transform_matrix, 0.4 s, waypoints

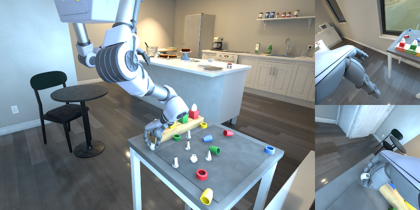R 64 -258 877, 0 0 -100, -13 99 0, 22, tips 15 29 125, 22 66 125, 5 67 125, -11 40 66, -27 38 59. L 460 194 1146, -18 -26 -95, -77 64 -3, 96, tips 15 12 123, 26 -105 124, 5 -106 125, -16 -106 122, -40 -102 103. Base. Camera -470 -720 1347, 72 59 -37, 63 -77 1
right matrix: -0.991 -0.133 -0.002 0.064 -0.133 0.991 0.003 -0.258 0.002 0.003 -1.000 0.877; gripper: 0.022; thumb: 0.015 0.029 0.125; index: 0.022 0.066 0.125; middle: 0.005 0.067 0.125; ring: -0.011 0.040 0.066; little: -0.027 0.038 0.059
left matrix: -0.617 -0.767 -0.179 0.460 -0.720 0.641 -0.265 0.194 0.317 -0.035 -0.948 1.146; gripper: 0.096; thumb: 0.015 0.012 0.123; index: 0.026 -0.105 0.124; middle: 0.005 -0.106 0.125; ring: -0.016 -0.106 0.122; little: -0.040 -0.102 0.103
base: 0.000 0.000 0.000

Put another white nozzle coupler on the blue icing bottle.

right gripper: 0.001; thumb: 0.015 0.036 0.125; index: 0.022 0.059 0.125; middle: 0.005 0.062 0.125; ring: -0.011 0.040 0.065
